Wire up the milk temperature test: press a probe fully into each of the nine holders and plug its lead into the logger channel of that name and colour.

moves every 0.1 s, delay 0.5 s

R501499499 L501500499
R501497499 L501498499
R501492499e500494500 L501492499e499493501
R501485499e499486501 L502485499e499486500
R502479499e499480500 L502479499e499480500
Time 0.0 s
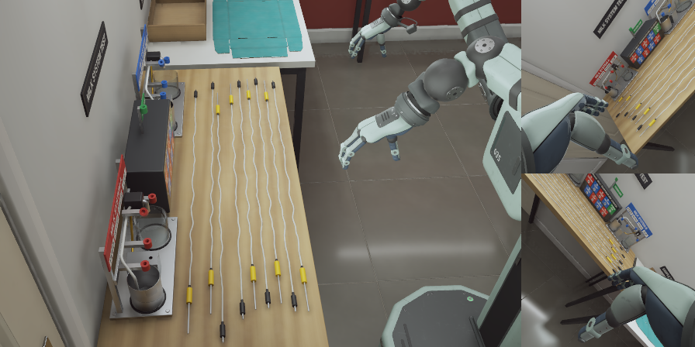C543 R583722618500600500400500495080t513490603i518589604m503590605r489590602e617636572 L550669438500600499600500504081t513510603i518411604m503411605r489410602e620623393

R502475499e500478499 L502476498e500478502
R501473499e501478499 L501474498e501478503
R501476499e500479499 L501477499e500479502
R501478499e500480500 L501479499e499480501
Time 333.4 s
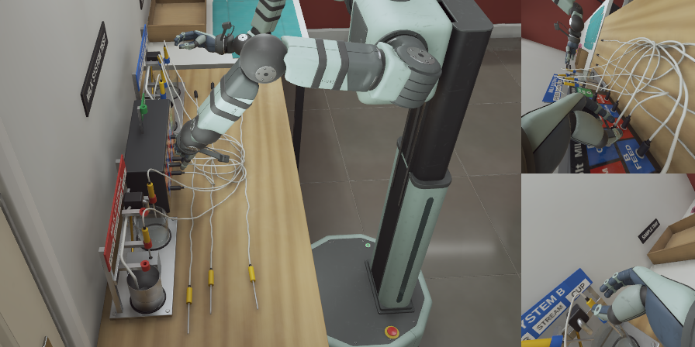C543 R436721632414503449449502586021t513522604i520556605m506556605r492534555e516665637 L448737510466594497507500400006t513473605i513448606m506463562r492466556e501636470

Lt502482493i504519492m500500497
Lt502479491i504521490r500500497
Lm500500497
Lt502480492m500500497r500500498
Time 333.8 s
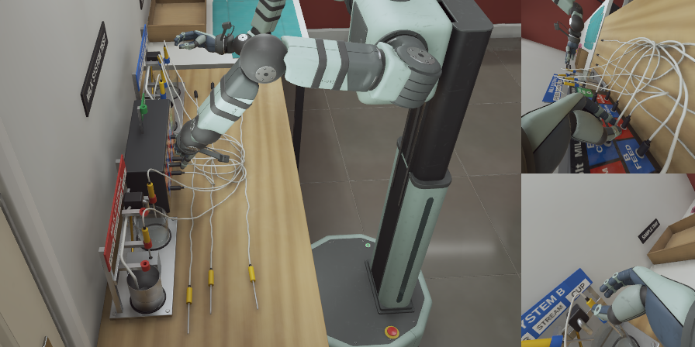C543 R436721632414503449449502586021t513522604i520556605m506556605r492534555e516665637 L448737510466594497507500400000t513470605i514454606m506463562r492466556e501636470

Lr500500498
Lm500500497r500500498
hold
Lm500500498r500500498
Lm500500498r500500498
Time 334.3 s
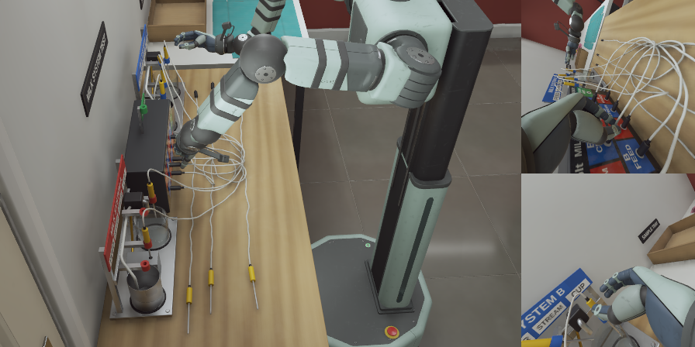C543 R436721632414503449449502586021t513522604i520556605m506556605r492534555e516665637 L448737510466594497507500400000t513468604i514456606m506463559r492466553e501636470

L502498500
hold
Lm500499498r500499499
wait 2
Lr500502501
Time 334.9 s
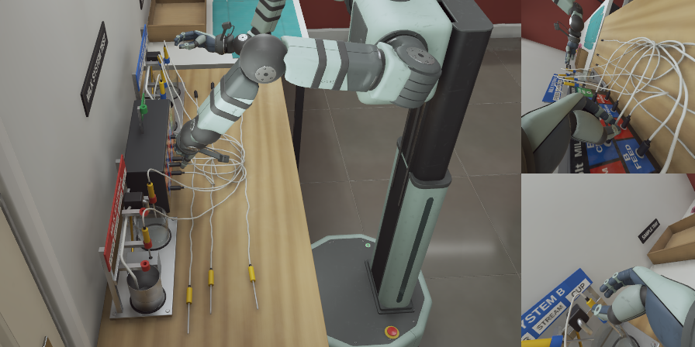C543 R436721632414503449449502586021t513522604i520556605m506556605r492534555e516665637 L448737510466594497507500400000t513468604i514455606m506463554r492466549e501636470

hold
hold
Lr500501500
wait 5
L499499499
L496499498
L493498498
L490498497
L489498497
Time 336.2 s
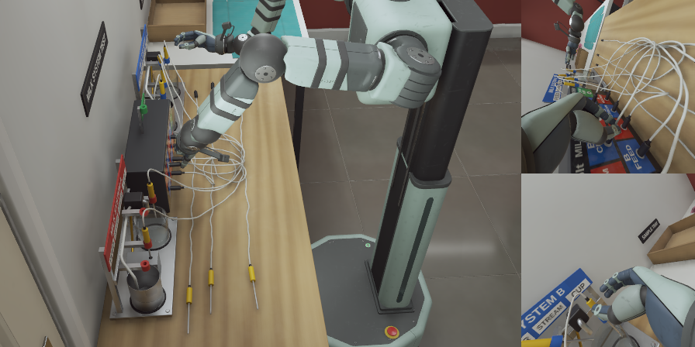C543 R436721632414503449449502586021t513522604i520556605m506556605r492534555e516665637 L448737510466594497507500400000t512468604i514456606m506462552r492468549e501636471

L488498496
L488497496
L489497496
L489497496
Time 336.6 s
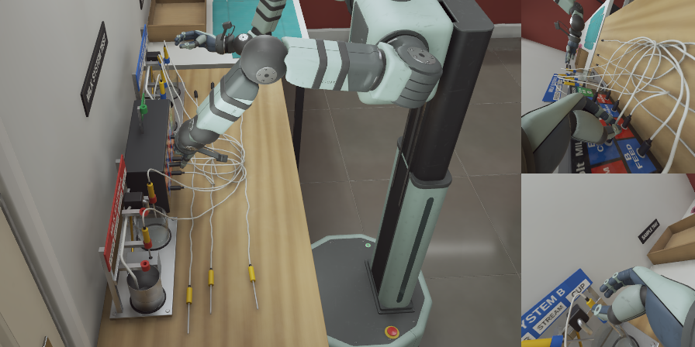C543 R437721632414503449449502586021t513522604i520556605m506556605r492534555e516665637 L447737510467594498506500400000t514468605i514456606m506462552r492468549e501636470

hold
L489497496
hold
Li502513495
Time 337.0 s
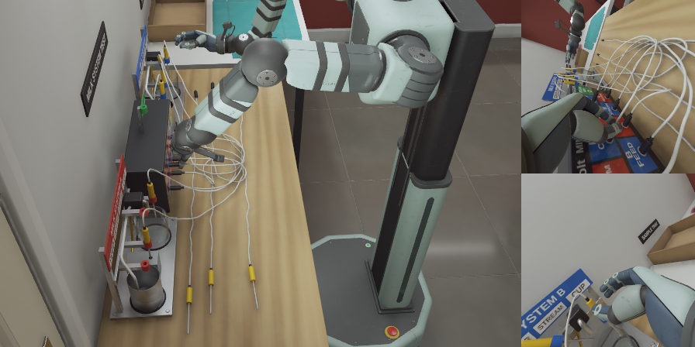C543 R437721632414503449449502586021t513522604i520556605m506556605r492534555e516665637 L446737510468595498506500400000t516468605i514456606m506462552r492468549e501638470

hold
R500500499501499500500 L490497496t496500500i500501499m500501507r500499505
R502499500504498498500 L496497497t494505500i497494499
R505498500508496496500 L503497498t493510500i496489498
R509496500512495494500 L505497498t493512499i497486498m499500505r500499503
R512495500515494493500 L507496498t494510498i497489498m499500502
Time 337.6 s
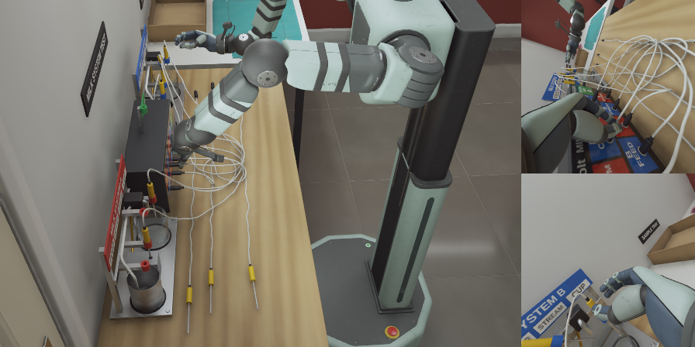C543 R437721632414503449449501586021t513522604i520556605m506556605r492534555e516665637 L446737510468595498506500400000t517468605i515455606m506462552r492468549e500639470

R513494500516493493500 L510489499501496500500t500503500i500497501m500500502e503489495
R514495501517493493500 L512482499502491499500t502499500i500502501m500500501
R513495500517493493500 L513476499502486498500
R511495499516493492500 L515474496502483497500m500500501
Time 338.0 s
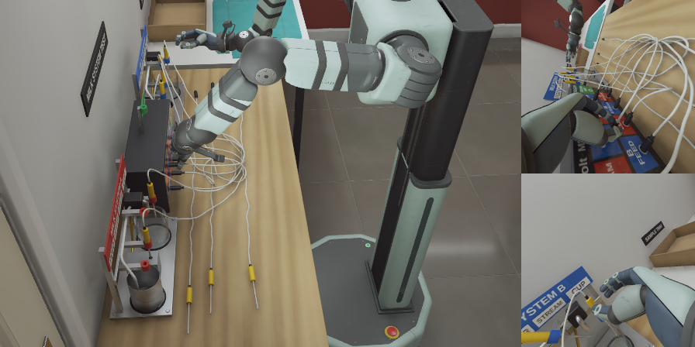C543 R437721632417511446445497584021t513522604i520556605m506556605r492534555e516663638 L446737509466594498507500400006t513474605i513448605m506463559r492467554e501637470

R510495499516493492500 L517477490503483497500
R511496499516493492500 L519483483503483497500
R511496499516493492500 L520488476503482497500
R511495499516493492500 L520491472503482498500
